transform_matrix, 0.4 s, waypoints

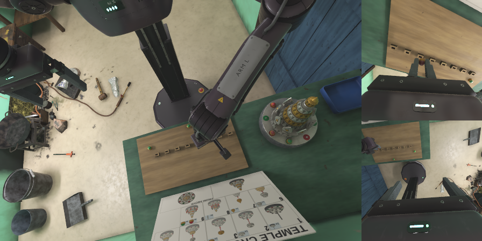R 364 -201 456, 0 0 -100, 0 -100 0, 110. L 487 114 85, -5 -2 -100, 27 -96 0, 17. Base. Camera 640 101 778, -35 -10 -93, 23 95 -19
right matrix: 1.000 0.001 -0.002 0.364 0.001 -1.000 0.000 -0.201 -0.002 0.000 -1.000 0.456; gripper: 0.110
left matrix: 0.961 0.272 -0.053 0.487 0.271 -0.962 -0.017 0.114 -0.056 0.002 -0.998 0.085; gripper: 0.017
base: 0.000 0.000 0.000

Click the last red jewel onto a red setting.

right matrix: 1.000 0.001 -0.002 0.363 0.001 -1.000 -0.002 -0.200 -0.002 0.002 -1.000 0.456
left matrix: 0.951 0.304 -0.049 0.559 0.304 -0.953 -0.013 0.237 -0.050 -0.002 -0.999 0.117; gripper: 0.000
